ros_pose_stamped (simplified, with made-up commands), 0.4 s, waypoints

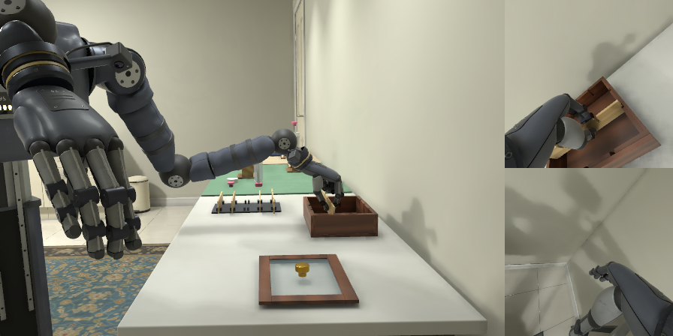R 603 -96 243, 0 0 -100, 100 0 0, 96, tips 15 -12 123, 21 106 124, 4 106 125, -13 107 122, -28 104 102. L 325 702 65, 3 11 -99, -73 -67 -10, 0, tips 15 -40 124, 23 -54 125, 7 -54 125, -10 -43 56, -22 -42 51. Base. Camera 983 -268 354, -69 70 -15, 72 70 -3
right_pose: {position: {x: 0.6027, y: -0.0963, z: 0.2432}, orientation: {x: 0.708, y: 0.707, z: 0.001, w: 0.000}}
right_gripper: {position: 0.0960}
right_thumb: {thumb_x: 0.0149, thumb_y: -0.0120, thumb_z: 0.1231}
right_index: {index_x: 0.0211, index_y: 0.1056, index_z: 0.1242}
right_middle: {middle_x: 0.0039, middle_y: 0.1063, middle_z: 0.1253}
right_ring: {ring_x: -0.0125, ring_y: 0.1067, ring_z: 0.1216}
right_little: {little_x: -0.0282, little_y: 0.1044, little_z: 0.1022}
left_pose: {position: {x: 0.3250, y: 0.7025, z: 0.0648}, orientation: {x: -0.915, y: 0.399, z: 0.007, w: 0.058}}
left_gripper: {position: 0.0000}
left_thumb: {thumb_x: 0.0149, thumb_y: -0.0395, thumb_z: 0.1236}
left_index: {index_x: 0.0234, index_y: -0.0541, index_z: 0.1251}
left_middle: {middle_x: 0.0066, middle_y: -0.0542, middle_z: 0.1250}
left_ring: {ring_x: -0.0102, ring_y: -0.0434, ring_z: 0.0557}
left_little: {little_x: -0.0218, little_y: -0.0418, little_z: 0.0508}
base: {forward: 0.0000, left: 0.0000, turn_left: 0.000}

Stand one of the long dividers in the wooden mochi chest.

right_pose: {position: {x: 0.6026, y: -0.0964, z: 0.2432}, orientation: {x: 0.708, y: 0.707, z: 0.001, w: 0.000}}
left_pose: {position: {x: 0.3250, y: 0.7019, z: 0.0546}, orientation: {x: -0.915, y: 0.399, z: 0.007, w: 0.058}}
left_thumb: {thumb_x: 0.0150, thumb_y: -0.0490, thumb_z: 0.1204}
left_index: {index_x: 0.0223, index_y: -0.0490, index_z: 0.1231}
left_middle: {middle_x: 0.0061, middle_y: -0.0492, middle_z: 0.1226}
left_ring: {ring_x: -0.0103, ring_y: -0.0437, ring_z: 0.0554}
left_little: {little_x: -0.0214, little_y: -0.0418, little_z: 0.0508}
